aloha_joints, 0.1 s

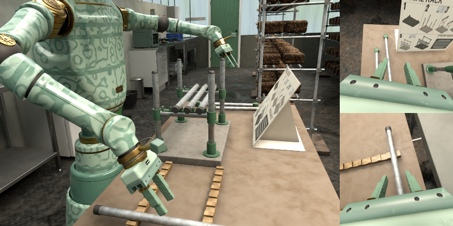R joints 54 70 -90 90 49 -30 -121, 476 -454 81, 54 0 -84, 0 -100 0, 48. L joints 80 73 -88 72 -90 52 -37, 560 537 265, 56 -15 -81, -26 -97 0, 44. Torso joints 403. Base. Camera 662 -987 483, -28 91 -30, 96 28 -4
[1.394, 1.274, -1.529, 1.249, -1.578, 0.900, -0.643, 0.40, 0.938, 1.224, -1.563, 1.575, 0.861, -0.532, -2.112, 0.44, 0.403, 0.000, 0.000, 0.000]

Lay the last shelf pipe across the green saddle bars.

[1.394, 1.274, -1.530, 1.249, -1.578, 0.900, -0.643, 0.40, 0.937, 1.212, -1.565, 1.557, 0.862, -0.525, -2.117, 0.44, 0.403, 0.000, 0.000, 0.000]
